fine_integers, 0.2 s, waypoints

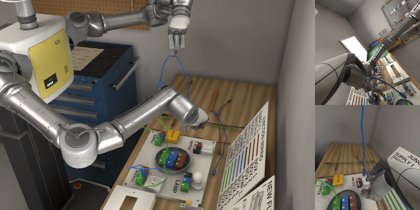R 669 48 202, -30 20 -93, 54 84 0, 14, tips 15 29 134, 16 72 135, 7 47 80, -11 43 71. L 587 108 473, 6 -31 -95, -19 93 -31, 0, tips 19 -46 123, 19 -58 124, 7 -49 68, -11 -47 60. Base. Camera 912 -895 966, -30 77 -56, 94 35 -3
66942,4824,20233,-7757,-26736,-1501,1366,1507,2947,13435,1646,7189,13507,712,4679,7990,-1064,4345,7118,58707,10772,47253,-3124,30547,-4889,0,1879,-4566,12287,1936,-5767,12381,716,-4863,6767,-1086,-4677,6045,0,0,0

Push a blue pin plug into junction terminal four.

66913,4842,20256,-7763,-26744,-1503,1400,1512,2894,13437,1633,7199,13504,706,4665,7983,-1065,4344,7128,58758,7621,47373,-3269,30390,-5163,0,2075,-6234,11469,2252,-4357,11559,714,-4803,6795,-1085,-4613,6057,2,-4,-1
